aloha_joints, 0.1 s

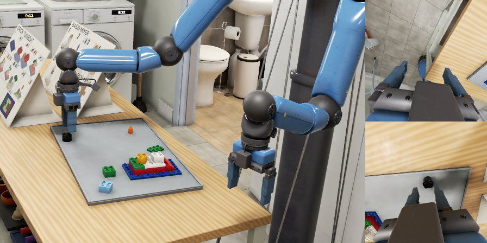R joints 31 30 62 0 -92 -15, 533 -491 64, -1 1 -100, -28 -96 -1, 41. L joints 2 11 101 0 -113 -2, 496 229 130, 0 0 -100, 0 -100 0, 94. Torso joints 769. Base. Camera 1514 974 808, -67 -65 -38, -71 70 7
[0.033, 0.200, 1.768, 0.000, -1.968, -0.033, 1.00, 0.548, 0.523, 1.074, 0.004, -1.607, -0.265, 0.43, 0.769, 0.000, 0.000, 0.000]

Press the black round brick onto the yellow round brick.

[0.034, 0.200, 1.768, 0.000, -1.968, -0.034, 1.00, 0.554, 0.546, 1.014, -0.001, -1.565, -0.277, 0.43, 0.769, 0.000, 0.000, 0.000]
